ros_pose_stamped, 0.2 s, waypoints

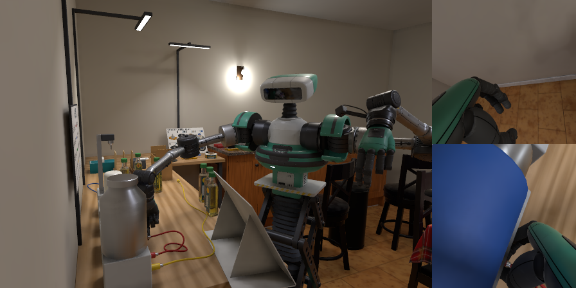R 579 -309 57, 28 40 -87, -61 -63 -48, 10, tips 13 37 123, 26 61 126, 7 62 127, -10 43 56, -22 42 51. L 443 376 356, 0 -1 -100, -100 -3 0, 32, tips 15 -23 124, 24 -70 125, 6 -70 125, -10 -40 66, -22 -40 60. Base. Camera 1226 475 547, -80 -58 -15, -59 81 1
right_pose: {position: {x: 0.5794, y: -0.3090, z: 0.0574}, orientation: {x: -0.902, y: 0.351, z: -0.058, w: 0.245}}
right_gripper: {position: 0.0097}
right_thumb: {thumb_x: 0.0129, thumb_y: 0.0368, thumb_z: 0.1232}
right_index: {index_x: 0.0259, index_y: 0.0609, index_z: 0.1262}
right_middle: {middle_x: 0.0070, middle_y: 0.0621, middle_z: 0.1267}
right_ring: {ring_x: -0.0097, ring_y: 0.0426, ring_z: 0.0556}
right_little: {little_x: -0.0216, little_y: 0.0421, little_z: 0.0505}
left_pose: {position: {x: 0.4426, y: 0.3756, z: 0.3557}, orientation: {x: 0.717, y: -0.697, z: 0.003, w: 0.001}}
left_gripper: {position: 0.0316}
left_thumb: {thumb_x: 0.0152, thumb_y: -0.0233, thumb_z: 0.1238}
left_index: {index_x: 0.0240, index_y: -0.0696, index_z: 0.1251}
left_middle: {middle_x: 0.0063, middle_y: -0.0701, middle_z: 0.1250}
left_ring: {ring_x: -0.0099, ring_y: -0.0399, ring_z: 0.0659}
left_little: {little_x: -0.0216, little_y: -0.0396, little_z: 0.0596}
base: {forward: 0.0000, left: 0.0000, turn_left: 0.000}

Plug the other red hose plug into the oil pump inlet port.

right_pose: {position: {x: 0.5864, y: -0.3164, z: 0.0582}, orientation: {x: -0.906, y: 0.340, z: -0.069, w: 0.243}}
right_gripper: {position: 0.0005}
right_thumb: {thumb_x: 0.0198, thumb_y: 0.0690, thumb_z: 0.1070}
right_index: {index_x: 0.0204, index_y: 0.0400, index_z: 0.1176}
right_middle: {middle_x: 0.0052, middle_y: 0.0410, middle_z: 0.1163}
right_ring: {ring_x: -0.0100, ring_y: 0.0423, ring_z: 0.0560}
right_little: {little_x: -0.0213, little_y: 0.0413, little_z: 0.0509}
left_pose: {position: {x: 0.4449, y: 0.3745, z: 0.3552}, orientation: {x: 0.717, y: -0.697, z: 0.002, w: 0.002}}
left_gripper: {position: 0.0320}
left_thumb: {thumb_x: 0.0149, thumb_y: -0.0226, thumb_z: 0.1238}
left_index: {index_x: 0.0241, index_y: -0.0696, index_z: 0.1251}
left_middle: {middle_x: 0.0064, middle_y: -0.0704, middle_z: 0.1249}
left_ring: {ring_x: -0.0100, ring_y: -0.0405, ring_z: 0.0655}
left_little: {little_x: -0.0214, little_y: -0.0396, little_z: 0.0596}
base: {forward: 0.0000, left: 0.0001, turn_left: 0.000}
